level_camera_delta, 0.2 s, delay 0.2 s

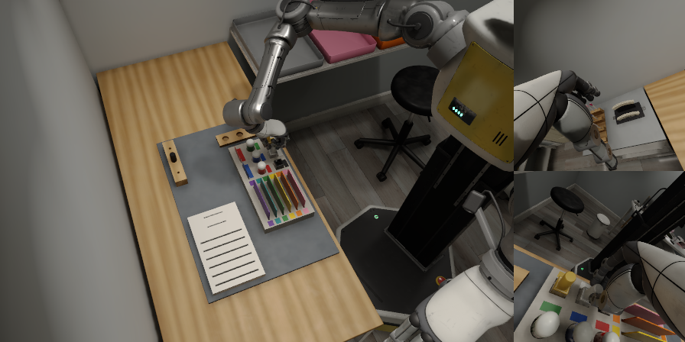R 60 1063 838, 3 100 1, 97 -3 23, 11, tips 16 36 134, 26 62 135, 7 63 135, -11 44 69. L 234 600 140, 0 100 0, 81 0 59, 104, tips 9 10 133, 25 -112 135, 7 -113 135, -11 -113 131. Base. Camera 1156, 0 82 57, 100 0 0

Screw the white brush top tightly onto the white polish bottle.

R501500501499601500489t502524491i498489496m499490496r500500495 L500499501 B500500500
